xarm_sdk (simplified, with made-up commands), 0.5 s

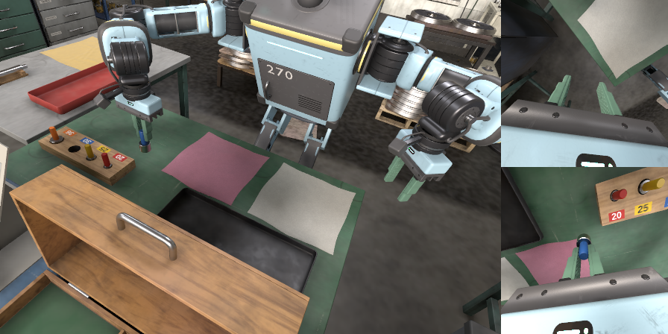R 534 -251 144, -1 0 -100, -1 -100 0, 15. L 398 378 197, 1 -1 -100, -79 -62 0, 50. Base. Camera 971 252 634, -68 -28 -68, -47 87 11
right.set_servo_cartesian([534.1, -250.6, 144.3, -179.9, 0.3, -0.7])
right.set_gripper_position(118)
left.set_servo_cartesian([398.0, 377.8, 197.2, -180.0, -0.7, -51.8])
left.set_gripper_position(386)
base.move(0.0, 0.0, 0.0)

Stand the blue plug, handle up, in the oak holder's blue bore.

right.set_servo_cartesian([570.3, -367.0, 146.2, -179.9, -0.2, -0.7])
right.set_gripper_position(0)
left.set_servo_cartesian([397.9, 377.8, 197.3, -180.0, -0.6, -51.8])
